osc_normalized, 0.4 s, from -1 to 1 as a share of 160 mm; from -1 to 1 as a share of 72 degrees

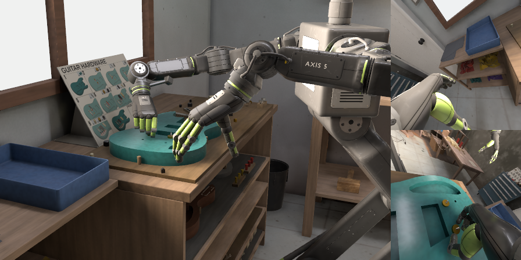R 577 -96 52, -1 0 -100, -28 96 0, 14, tips 17 26 107, 17 67 108, 7 44 74, -10 40 65, -22 40 59. L 419 421 184, 0 0 -100, -99 -11 0, 96, tips 15 12 123, 21 -106 124, 4 -106 125, -13 -107 122, -28 -104 102. Base. Camera 468 1281 496, -3 -96 -29, -100 3 1

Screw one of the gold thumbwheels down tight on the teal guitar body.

[0.000, 0.000, 0.000, 0.000, 0.000, 0.000, 0.87, 0.001, 0.019, 0.000, 0.007, -0.044, 0.001, 0.000, 0.000, 0.000, 0.000, 0.000, 0.000, 0.000, 0.000, 0.000, 0.000, 0.000, 0.000, 0.000, 0.000, 0.000, -1.00, 0.000, 0.000, 0.000, 0.000, 0.000, 0.000, 0.000, 0.000, 0.000, 0.000, 0.000, 0.000, 0.000, 0.000, 0.000, 0.000, 0.000, 0.000]
